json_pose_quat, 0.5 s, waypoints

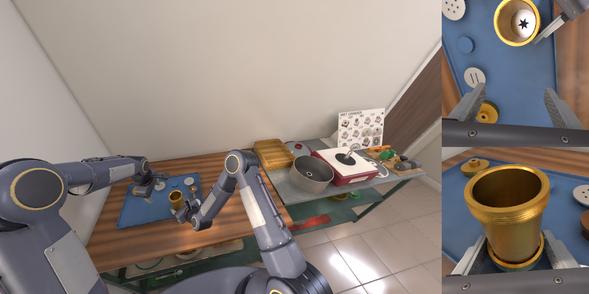R 502 113 22, 71 51 -49, 58 -82 0, 71. L 512 202 154, 18 0 -98, -95 25 -17, 78. Base. Camera 57 -18 755, 75 -16 -64, -21 -98 0
{"right": {"position": [0.502, 0.113, 0.022], "rotation": [0.155, -0.822, -0.260, -0.483], "gripper": 0.071}, "left": {"position": [0.512, 0.202, 0.154], "rotation": [0.072, -0.609, 0.788, -0.053], "gripper": 0.078}, "base": [0.000, 0.000, 0.000]}

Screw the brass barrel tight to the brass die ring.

{"right": {"rotation": [0.154, -0.822, -0.261, -0.482], "gripper": 0.058}, "left": {"position": [0.506, 0.136, 0.144], "rotation": [0.006, -0.936, 0.350, -0.022]}}
